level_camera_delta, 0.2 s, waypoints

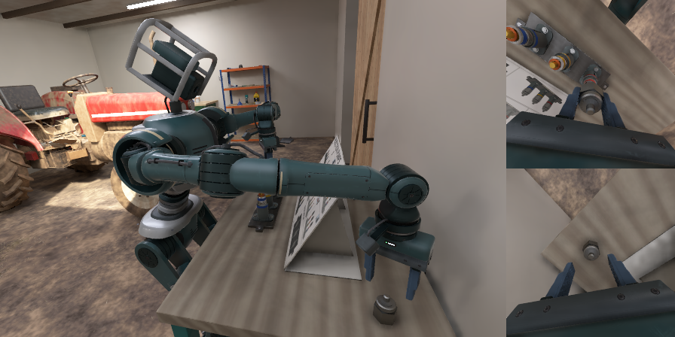R 232 400 369, 1 100 0, -72 1 69, 62. L 33 344 930, 0 100 -1, -16 1 99, 38. Base. Camera 495, -3 35 93, 100 9 0

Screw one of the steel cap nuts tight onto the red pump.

R500500500500500500500 L502504500500500500495 B500500500
